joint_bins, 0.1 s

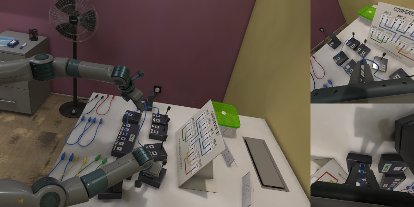R joints 68 4 -31 37 -130 70 145, 913 -76 57, 39 43 -82, -74 67 0, 25. L joints 97 11 -92 43 66 -74 58, 938 187 241, 54 21 -82, 37 -93 0, 11. Torso joints 571. Base. Camera 495 -856 949, 38 77 -51, 92 -36 15

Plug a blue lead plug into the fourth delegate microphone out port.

128 128 128 128 128 128 128 47 128 127 128 126 129 128 126 0 128 128 128 128
